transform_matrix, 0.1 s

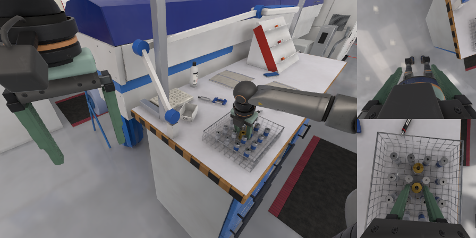R 448 -499 33, 10 -33 -94, -96 -28 0, 37. L 348 -5 297, 0 0 -100, 0 -100 0, 80. Camera 117 -40 493, 70 -37 -61, -46 -89 0
right matrix: 0.261 -0.960 0.097 0.448 -0.900 -0.279 -0.334 -0.499 0.348 -0.001 -0.937 0.033; gripper: 0.037
left matrix: 1.000 0.002 0.001 0.348 0.002 -1.000 -0.002 -0.005 0.001 0.002 -1.000 0.297; gripper: 0.080

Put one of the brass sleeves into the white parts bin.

right matrix: 0.260 -0.960 0.101 0.448 -0.903 -0.279 -0.327 -0.499 0.342 -0.006 -0.940 0.034; gripper: 0.000
